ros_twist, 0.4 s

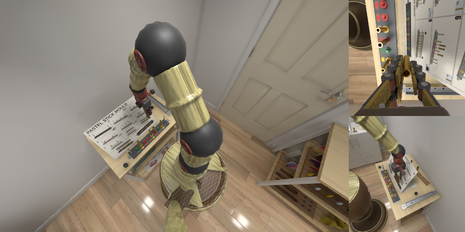R 473 -84 992, 0 -1 -100, 100 3 0, 13. Base. Camera 21 140 1755, 34 -38 -86, -75 -67 0

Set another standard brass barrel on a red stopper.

twist: {linear: {x: -0.081, y: 0.195, z: -0.070}, angular: {x: 0.00, y: 0.00, z: -0.02}}
gripper: {position: 0.000}
cmd_vel: {linear: {x: 0.000, y: 0.000}, angular: {z: 0.000}}
